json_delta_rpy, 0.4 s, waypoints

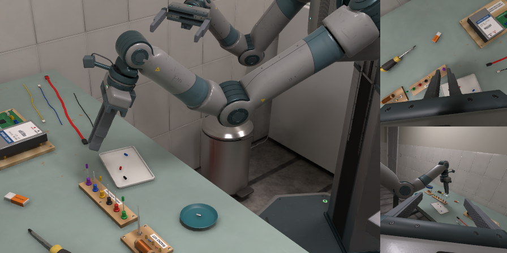R 556 -44 263, 38 92 -7, 92 -37 11, 128. L 784 354 134, 41 5 -91, 14 -99 1, 20. Camera 669 1454 828, -9 -85 -51, -99 10 1

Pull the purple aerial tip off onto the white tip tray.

{"right": {"position": {"x": -0.5, "y": 0.2, "z": 0.4}, "rotation": {"roll": 0.0, "pitch": -0.1, "yaw": 0.0}}, "left": {"position": {"x": 23.0, "y": 5.1, "z": -54.0}, "rotation": {"roll": 0.4, "pitch": 1.2, "yaw": 1.0}}}
